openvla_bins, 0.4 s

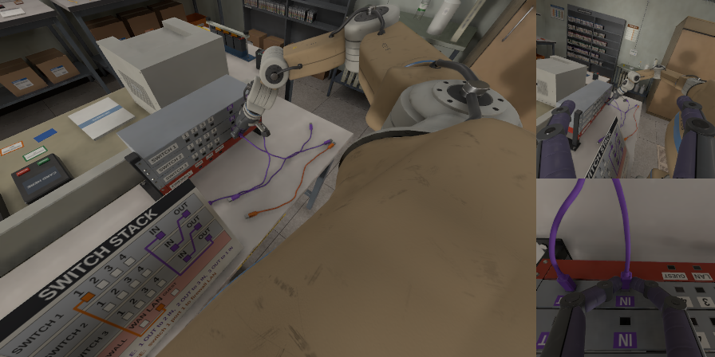R -106 -170 711, -39 23 89, -65 62 -45, 7, tips 0 -12 145, 0 12 146. L -347 62 65, 47 -69 55, 85 20 -49, 126, tips 0 75 146, 0 -74 147. Base. Head -50 56. Camera 1414, 0 -56 -83

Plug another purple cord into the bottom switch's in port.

123 125 131 128 128 128 0 128 132 125 128 124 122 128 128 128 128 128 128 255 128 128 128 128 128 128 128 128 128 128 128
